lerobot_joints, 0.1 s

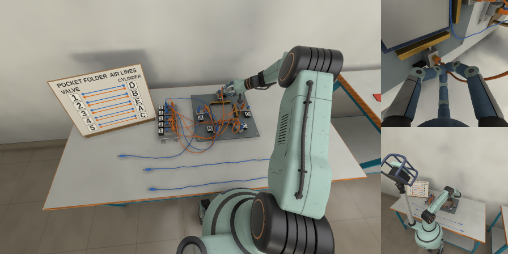R joints 20 58 77 66 55 -121, 644 -48 890, 36 64 -68, 44 53 73, 1, tips 0 -4 143, 10 3 145, -11 3 145. Torso joints 315. Base. Head -5 60. Camera 35 204 1551, 50 -4 -87, -9 -100 0
{"j1.pos": 20.1, "j2.pos": 58.4, "j3.pos": 77.2, "j4.pos": 65.5, "j5.pos": 54.6, "j6.pos": -120.9, "grip.pos": 1, "thumb_x.pos": 0.0, "thumb_y.pos": -4.5, "thumb_z.pos": 143.3, "index_x.pos": 10.0, "index_y.pos": 3.3, "index_z.pos": 144.7, "middle_x.pos": -10.5, "middle_y.pos": 3.1, "middle_z.pos": 145.0, "t1.pos": 315.3, "forward.pos": 0.0, "left.pos": 0.0, "turn_left.pos": 0.0, "pan.pos": -5.0, "tilt.pos": 59.9}

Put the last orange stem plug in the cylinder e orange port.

{"j1.pos": 20.0, "j2.pos": 58.2, "j3.pos": 77.7, "j4.pos": 65.7, "j5.pos": 54.4, "j6.pos": -121.2, "grip.pos": 0, "thumb_x.pos": 0.0, "thumb_y.pos": -1.0, "thumb_z.pos": 140.8, "index_x.pos": -1.2, "index_y.pos": -0.6, "index_z.pos": 138.6, "middle_x.pos": 1.6, "middle_y.pos": -1.1, "middle_z.pos": 138.0, "t1.pos": 315.3, "forward.pos": 0.0, "left.pos": 0.2, "turn_left.pos": 0.0, "pan.pos": -5.0, "tilt.pos": 59.9}
